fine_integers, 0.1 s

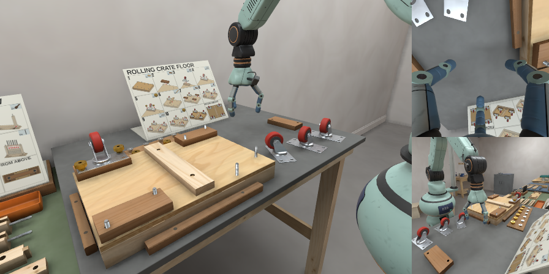R 523 -55 116, 0 1 -100, 72 70 1, 100, tips 0 -58 147, 51 29 146, -50 29 146. Base. Camera -70 522 352, 76 -53 -39, -59 -81 -5
52265,-5534,11565,-12197,-28907,-119,10025,0,-5789,14685,5064,2902,14644,-5037,2899,14639,0,0,0

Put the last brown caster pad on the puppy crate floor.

51641,-11345,10989,-8792,-30130,44,10033,0,-5780,14689,5093,2971,14628,-5046,2899,14689,-12,-1,1
